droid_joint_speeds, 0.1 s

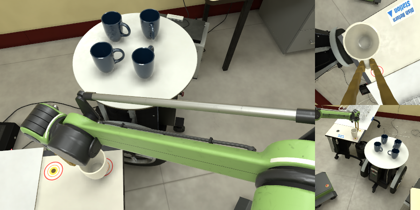R joints -10 49 115 1 89 -12, 929 158 811, 0 2 -100, -37 93 1, 10. Torso joints 125. Camera 546 218 1608, 29 -41 -86, -83 -55 -1

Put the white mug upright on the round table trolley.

[0.00, -0.05, -0.11, 0.00, 0.00, 0.00, 1.00, 0.000]
